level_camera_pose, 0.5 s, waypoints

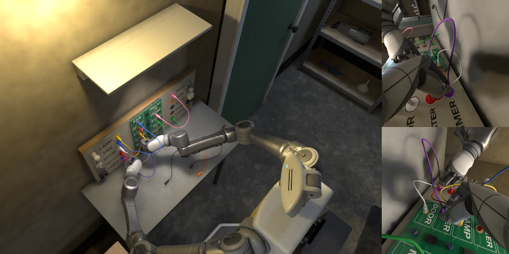R -179 1367 803, -65 46 60, -68 0 -73, 0, tips 17 40 135, 17 62 136, 7 48 73, -11 45 64. L -263 1422 709, -64 48 60, -69 0 -72, 0, tips 17 -41 135, 18 -58 136, 7 -48 71, -11 -45 63. Base. Camera 1492, 5 83 55, 100 -6 0
R455842451435546560432500427000t500500500i500500500m500500500r500500500 L434856427436548560431500428000t500500500i500500500m500500500r500500500 B500500500

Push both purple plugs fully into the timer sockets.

R457842449436547561432500427000t500500498i500500498m500499502r500499504 L435856427436547560431500427000t499502499i498496499m500501506r500502507 B500500499
